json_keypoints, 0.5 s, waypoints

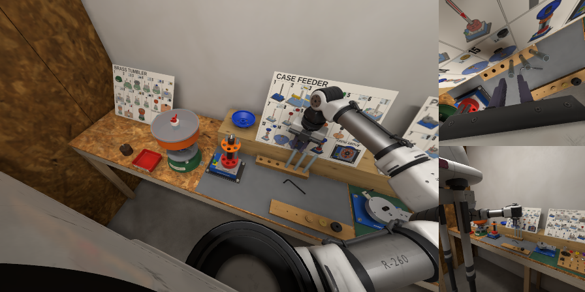R 736 -111 177, 0 -1 -100, -25 -97 0, 24. Base. Camera 241 29 670, 60 24 -77, 37 -93 0
{"arm": {"points": [735.2, -110.7, 297.3, 741.3, -90.1, 177.2, 730.4, -132.6, 177.4]}, "base": [0.0, 0.0, 0.000]}

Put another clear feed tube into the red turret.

{"arm": {"points": [736.1, -110.5, 267.2, 742.2, -89.8, 147.1, 731.3, -132.4, 147.3]}, "base": [0.0, 0.1, 0.000]}
